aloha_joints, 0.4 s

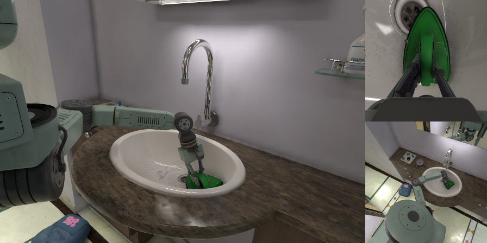R joints -56 87 97 97 86 67 75, 777 -3 732, 13 -28 -95, 89 -38 23, 19. Torso joints 617. Base. Camera 138 -419 1269, 73 58 -36, 63 -77 4
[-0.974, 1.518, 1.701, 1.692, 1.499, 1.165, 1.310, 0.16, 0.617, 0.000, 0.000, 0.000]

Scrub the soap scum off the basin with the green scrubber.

[-0.956, 1.520, 1.718, 1.630, 1.522, 1.154, 1.227, 0.01, 0.617, 0.000, 0.000, 0.000]
